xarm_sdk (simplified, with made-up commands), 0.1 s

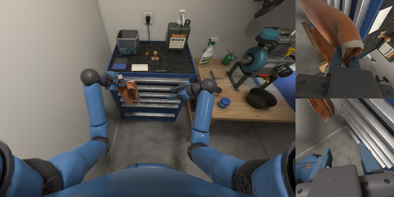R 544 -147 834, 32 63 -70, 89 -45 0, 60. L 580 143 894, 51 -47 -72, 78 -9 62, 14. Base. Head 0 55. Camera 103 0 1412, 58 0 -82, 0 -100 0
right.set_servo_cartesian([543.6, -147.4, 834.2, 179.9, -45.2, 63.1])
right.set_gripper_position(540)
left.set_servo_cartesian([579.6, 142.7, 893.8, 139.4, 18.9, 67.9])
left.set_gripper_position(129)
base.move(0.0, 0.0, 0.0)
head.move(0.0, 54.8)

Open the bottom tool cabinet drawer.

right.set_servo_cartesian([543.5, -147.4, 834.3, 179.9, -45.2, 63.1])
left.set_servo_cartesian([579.5, 142.9, 893.9, 139.4, 19.1, 68.1])
left.set_gripper_position(72)
